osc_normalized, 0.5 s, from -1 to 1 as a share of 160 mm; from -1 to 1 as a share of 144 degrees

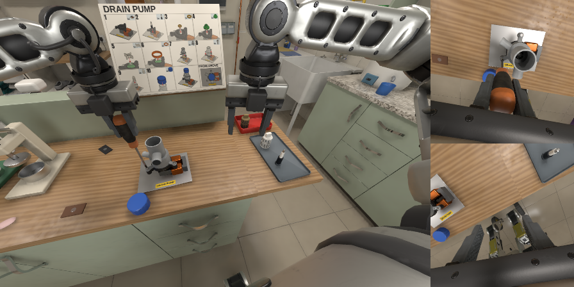R 353 -196 252, 0 0 -100, -41 -91 0, 66. L 474 90 234, 2 0 -100, -17 -98 0, 29. Base. Head -20 44. Camera 117 -28 473, 68 -25 -69, -34 -94 0

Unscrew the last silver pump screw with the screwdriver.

[0.000, 0.000, 0.000, 0.000, 0.000, 0.000, -0.20, -0.004, 0.000, -0.039, -0.001, -0.002, 0.240, 1.00, 0.000, 0.000, 0.000, 0.000, 0.000]
